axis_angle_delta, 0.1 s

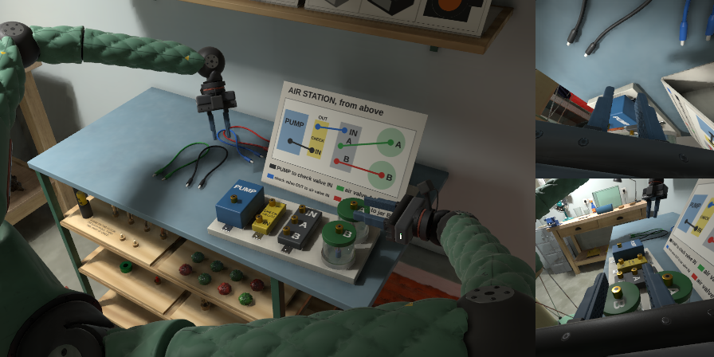R 729 -294 176, -13 98 -12, 99 13 0, 46. L 802 233 138, -27 -36 -89, 81 -59 -1, 29. Base. Camera -58 -732 941, 59 54 -60, 65 -76 -5

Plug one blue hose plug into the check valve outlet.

right position: 0.0 0.0 0.0
left position: 4.6 1.3 -1.5; rotation: -0.09 0.02 1.00 15.1; gripper: 2.6
base: 0.0 0.0 0.0
